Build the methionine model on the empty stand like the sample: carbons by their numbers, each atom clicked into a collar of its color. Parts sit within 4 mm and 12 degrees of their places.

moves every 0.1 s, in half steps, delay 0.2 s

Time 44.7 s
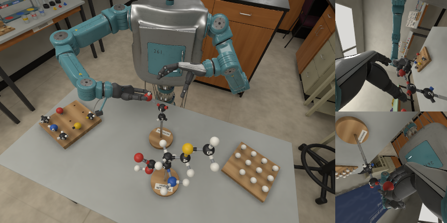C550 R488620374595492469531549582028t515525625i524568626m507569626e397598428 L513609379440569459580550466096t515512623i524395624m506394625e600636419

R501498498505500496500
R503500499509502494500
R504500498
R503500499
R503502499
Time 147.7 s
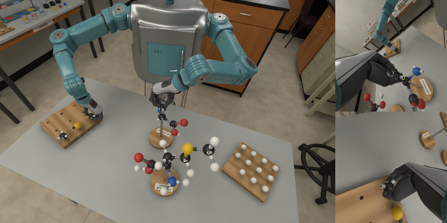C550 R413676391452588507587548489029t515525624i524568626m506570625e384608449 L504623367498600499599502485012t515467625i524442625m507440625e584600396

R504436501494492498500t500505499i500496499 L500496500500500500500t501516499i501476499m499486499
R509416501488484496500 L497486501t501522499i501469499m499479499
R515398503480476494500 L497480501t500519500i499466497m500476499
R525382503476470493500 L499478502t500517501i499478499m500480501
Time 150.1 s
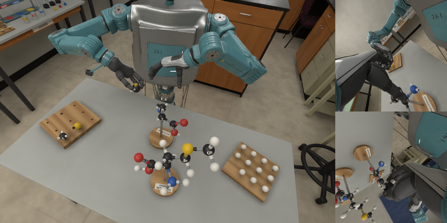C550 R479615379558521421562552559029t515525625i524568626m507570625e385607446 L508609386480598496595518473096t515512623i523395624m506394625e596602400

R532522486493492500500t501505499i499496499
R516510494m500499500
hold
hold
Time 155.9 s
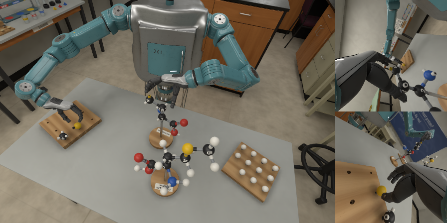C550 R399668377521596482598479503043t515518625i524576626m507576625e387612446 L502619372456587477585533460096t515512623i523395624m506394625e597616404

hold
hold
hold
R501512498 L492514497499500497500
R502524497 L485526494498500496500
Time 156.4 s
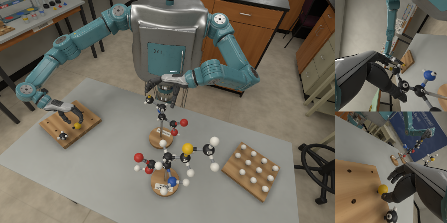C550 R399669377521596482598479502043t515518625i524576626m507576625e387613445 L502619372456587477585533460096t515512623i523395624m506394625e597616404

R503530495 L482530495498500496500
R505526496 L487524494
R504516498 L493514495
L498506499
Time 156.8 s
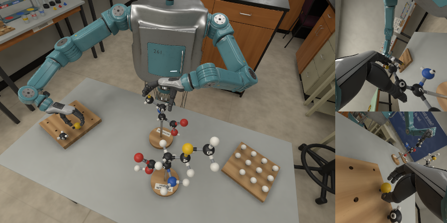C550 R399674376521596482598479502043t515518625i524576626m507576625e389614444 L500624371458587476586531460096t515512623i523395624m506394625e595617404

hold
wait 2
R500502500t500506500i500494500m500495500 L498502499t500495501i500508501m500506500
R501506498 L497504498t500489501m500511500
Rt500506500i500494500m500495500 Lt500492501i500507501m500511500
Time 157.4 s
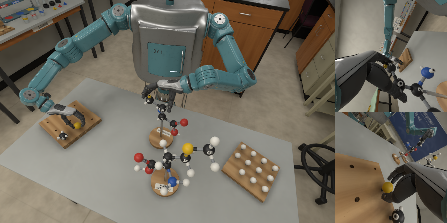C550 R400675376521596482598479502043t515518625i524576626m507576625e390615443 L499625371458587476586531460096t515512623i523395624m506394625e594618404

Rt500505500i500494500m500495500 L500502500t500499500i501500500m500505500
Rt500502500i500498500m500497500 Lt500495501i500503500m500501500
Rt501504499i499497499m500498499 Lt500490502i500505501m500502500
Rt501508498i499496499m500498499 Lt500489502
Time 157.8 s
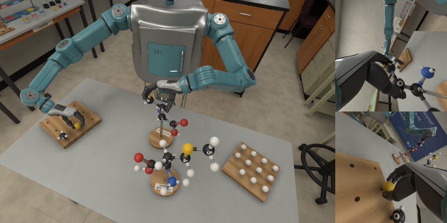C550 R400676376521596482598479502031t515524625i524569626m507570626e390616443 L499625371457587476586531460091t515507624i524401625m506402625e594618404

Lt500489502i499506501m500505501
Rt501509498i500495499m500496499
Lt500491501
Lm501505500
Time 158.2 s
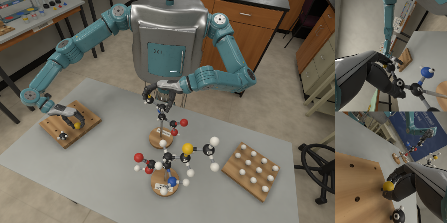C550 R400676376521596482598479502029t515525624i524568626m507569625e390616443 L499625371457587476586531460089t515505624i524402625m506401625e594618404

Lt501490501
hold
hold
hold
Lt500490502
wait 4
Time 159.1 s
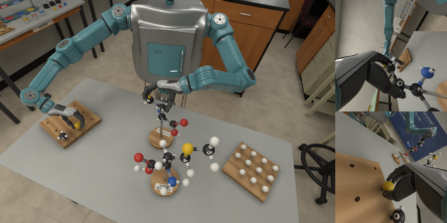C550 R400676376521596482598479502028t515525624i524568626m507569625e390616443 L499625371457587476586531460089t515506624i524402625m506402625e594618404

hold
hold
hold
hold
hold
hold
hold
hold
hold
Lt501490501
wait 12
Rt500507499
hold
hold
hold
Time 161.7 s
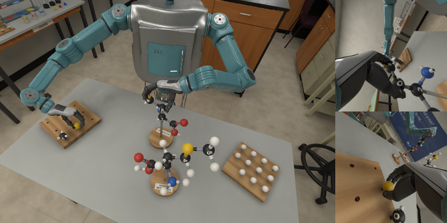C550 R400676376521596482598479502028t515525624i524568626m507569625e390616443 L499625371457587476586531460089t515505624i524402625m506402625e594618404

hold
hold
hold
hold
hold
hold
hold
hold
hold
Li499505501
Lm501504500
hold
Li499506501
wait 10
Rt501509498i499495499m500497499
Lt500492502i499505501
Lt500497500i500502500m500501500
Lt500501500i500499500m500499500
Lt500501500
Lt500502500i500498500m500498500
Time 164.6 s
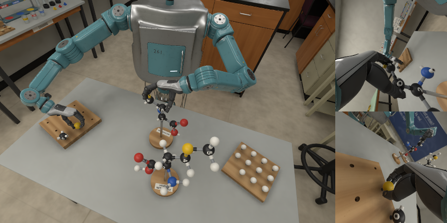C550 R400676376521596482598479502028t515525624i524568626m507569625e390616443 L499625371457587476586531460089t515506624i523402625m506402625e594618404

Lt500502500i500498500m500498500
Lt500504499i500495500m500495500
Lt500504499i500495499m500494500
Lm500496500
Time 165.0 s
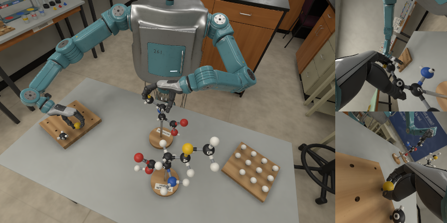C550 R400676376521596482598479502028t515525624i524568626m507569625e390616443 L499626371458587476586531460095t515508624i524399625m506399625e594618404

Lt500501500i500499500
hold
hold
hold
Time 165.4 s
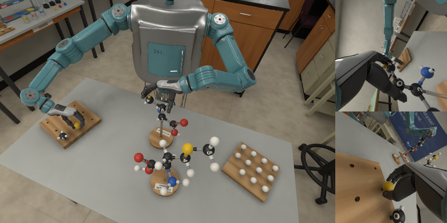C550 R400676376521596482598479502028t515525624i524568626m507569625e390616443 L499626371458587476586531460096t515512623i524394624m506394625e594618404

hold
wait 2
L499500497511504495500
L499500494522508489500
L497498493528510488500
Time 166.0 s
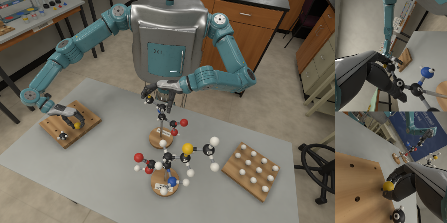C550 R400676376521596482598479502028t515525624i524568626m507569625e390616443 L499626371458588477586531460096t515512623i524394624m506394625e594618404

L496498495527510489500
L499498497517508493500
hold
hold
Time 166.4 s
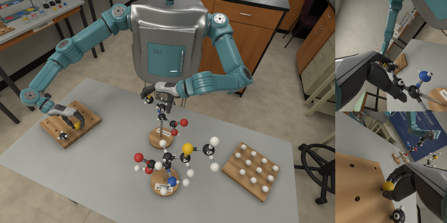C550 R400676376521596482598479502028t515525624i524568626m507569625e390616443 L499626370464593497586531459096t515512623i524394624m506394625e587614400

hold
Lt500495501i500505501m500506500
Lt500490501i500511501m500512500
Lt500492501i500509501m500511500
Lt500496500i500499500m500501500
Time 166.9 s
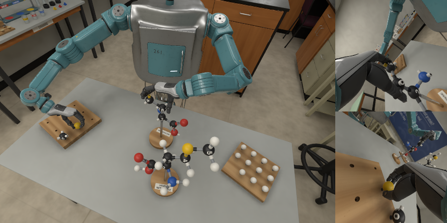C550 R400676376521596482598479502028t515525624i524568626m507569625e390616443 L499625370465594498586531459096t515511623i524396625m506395625e586613400

Lt500495502i500500501m500501501
L500500500t500492502i500503501m500502501
hold
Lm501504500
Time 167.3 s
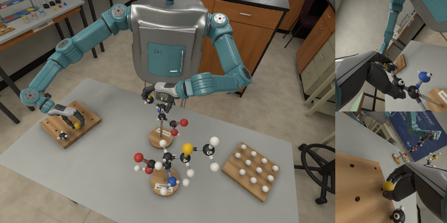C550 R400676376521596482598479502028t515525624i524568626m507569625e390616443 L499625370465594498586531459091t515506624i524400625m506400625e586614400

hold
hold
Lm500503500
hold
hold
Li499503500
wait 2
Li499502501
hold
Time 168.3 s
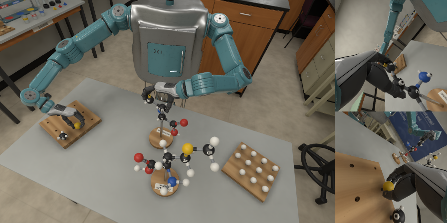C550 R400676376521596482598479502028t515525624i524568626m507569625e390616443 L499625370465594498586531459089t515505625i524401625m506401625e586613400

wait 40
Li500503500
hold
hold
hold
hold
hold
hold
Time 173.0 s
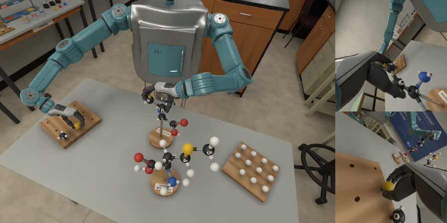C550 R400676376521596482598479502028t515525624i524568626m507569625e390616443 L499625370465594498586531459089t515505625i524401625m506401625e586613400

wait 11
Lt500494501
hold
hold
Lt500493501
Li499503501
hold
hold
hold
hold
Rt502508498m499498500
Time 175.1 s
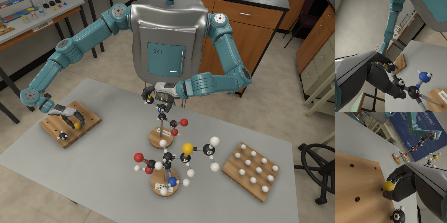C550 R400676376521596482598479502028t515525624i524568626m507569625e390616443 L499625370465594498586531459089t515506624i524401626m506401625e586613400

hold
hold
hold
hold
L501500503491496503500e518502505
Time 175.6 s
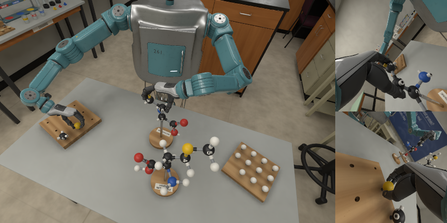C550 R400676376521596482598479502028t515525624i524568626m506569626e390616443 L499625370465594498586531459089t515506624i524401626m506401625e586614400

Re496492499 L502500504482492509500
L501502506478490511500
L501502506479492510500
L501500503487496505500
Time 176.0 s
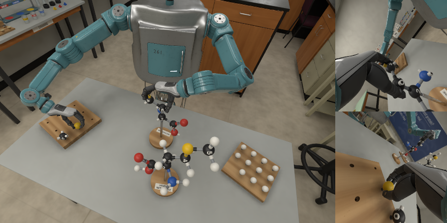C550 R400676376521596482598479502028t516525624i524568626m506569626e390615443 L499625371462592491586531459089t515506624i524401626m506401625e589614401

hold
L499500497507502497500
L499500497513504495500
L498500496516506491500
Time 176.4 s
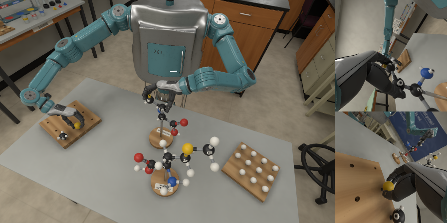C550 R400676376521596482598479502028t516525624i524568626m506569626e390615443 L499625371459589480586531459089t515506624i524401626m506401625e593617403

Rt500508499m501497499 L498498496516506491500
L498500499511504495500
L500500500
hold
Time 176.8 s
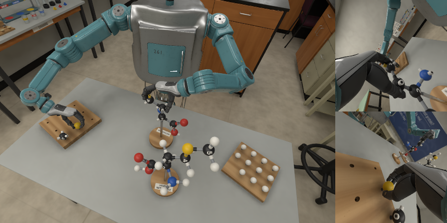C550 R400676376521596482598479502028t515525624i524568626m506569626e390615443 L499625371463592491586531459089t515505624i524401626m506401625e589614401

hold
hold
hold
hold
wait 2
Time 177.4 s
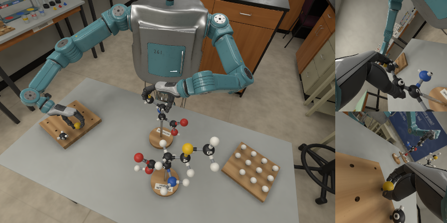C550 R400676376521596482598479502028t515525625i524568626m507569626e390615443 L499625371463593493586531459089t515505624i524401626m506401625e588614400

Lt499494501
hold
hold
hold
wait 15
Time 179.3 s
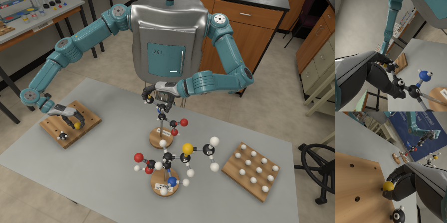C550 R400676376521596482598479502028t515525625i524568626m507569626e390615443 L499625371463593493586531459089t515505624i524401626m506401625e588614400

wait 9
L499500502493498503500
L501500503485494507500
L502502504482492509500
L502502504483494507500t500493501
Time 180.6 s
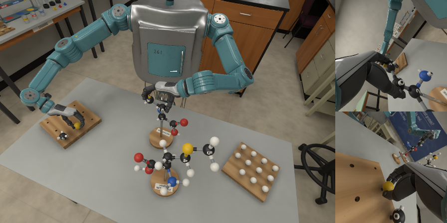C550 R400676376521596482598479502028t515525625i524568626m507569626e390615443 L499625371463592492586531459089t515506624i524401626m506401625e589615401

L501500503489496505500
hold
L499500497507504497500
L498498496515506493500
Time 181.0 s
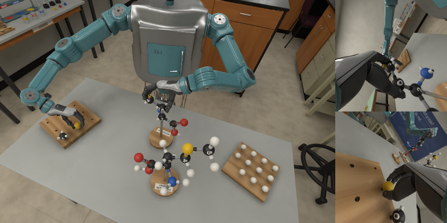C550 R400676376521596482598479502028t515525625i524568626m507569626e390615443 L499626371458589480586531460089t514505624i524401626m506401625e593617403

L498498496518506491500
L499498497517506493500
L499500497511504495500i500503501
L498500499504502498500
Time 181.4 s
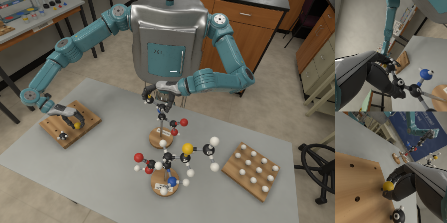C550 R400676376521596482598479502028t515525625i524568626m507569626e390615443 L499625371461591488586531460089t515505624i524401626m506401625e590615401

hold
hold
L500500500
hold
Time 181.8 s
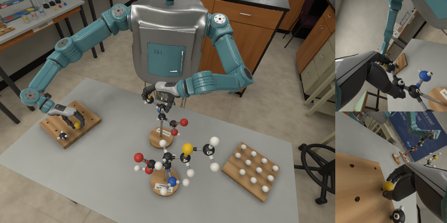C550 R400676376521596482598479502028t515525625i524568626m507569626e390615443 L499625371463593494586531459089t515505624i524401626m506401625e588614400

hold
hold
hold
hold
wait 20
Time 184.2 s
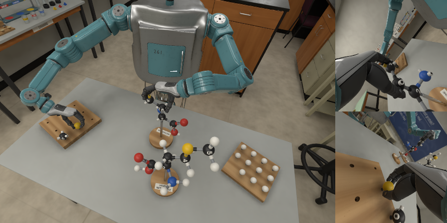C550 R400676376521596482598479502028t515525625i524568626m507569626e390615443 L499625371463593493586531459089t515505624i524401626m506401625e588614400

hold
hold
hold
hold
hold
Lm501503500
hold
Li499503500
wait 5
L501500503493498503500
L501500503485494507500
L502500504482494509500e530508513
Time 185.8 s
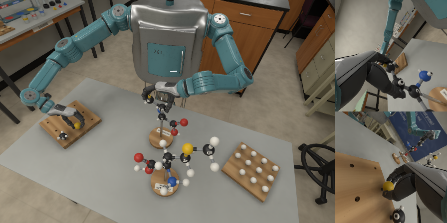C550 R400676376521596482598479502028t515525625i524568626m507569626e390615443 L499625371463593493586531459089t515505624i524401625m506401625e588614400

L502500504482494509500t500493502
L501500503
hold
L498500499507502497500
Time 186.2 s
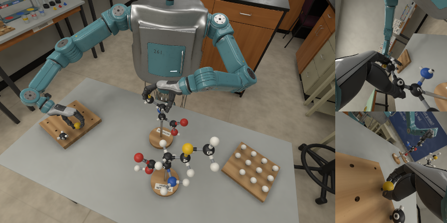C550 R400676376521596482598479502028t515525625i524568626m507569626e390615442 L499625371458589480586531459090t515506624i524401625m506401625e593616403

L498500496515506493500
L498500496518508491500
L498500496517506493500
L498500499511504495500t500493501
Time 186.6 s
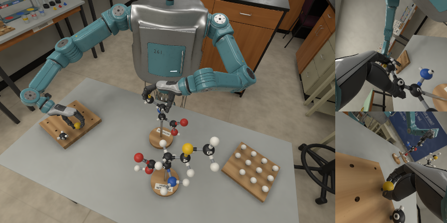C550 R400676376521596482598479502028t515525625i524568626m507569626e390615442 L499625371461591486586531459089t515505625i524401625m506401625e592615402

hold
hold
hold
hold
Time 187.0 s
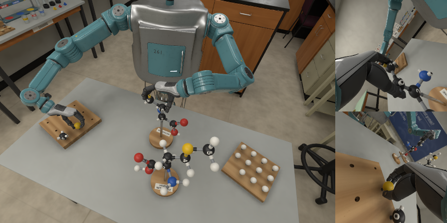C550 R400676376521596482598479502028t515525625i524568626m507569626e390615442 L499625371463593493586531459089t515505625i524401625m506401625e588613400

hold
hold
hold
hold
Li500503501
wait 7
Lt500494501
